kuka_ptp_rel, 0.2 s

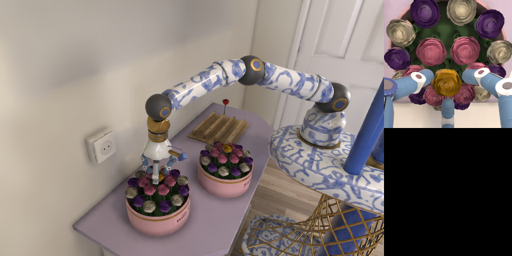R joints -32 68 44 50 -45 72 4, 491 476 174, 7 1 -100, 46 88 4, 43, tips 0 -30 147, 26 15 147, -26 15 146. Torso joints 583. Base. Camera 90 952 725, 43 -74 -52, -86 -51 3

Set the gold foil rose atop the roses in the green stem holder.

PTP_REL {A1 -0.09, A2 -2.63, A3 0.42, A4 -0.89, A5 1.36, A6 3.05, A7 -0.80}
GRIP(44.5)
SET_thumb({thumb_x 0.0, thumb_y -1.4, thumb_z 0.0})
SET_index({index_x 1.4, index_y 0.9, index_z 0.0})
SET_middle({middle_x -1.3, middle_y 1.1, middle_z 0.5})
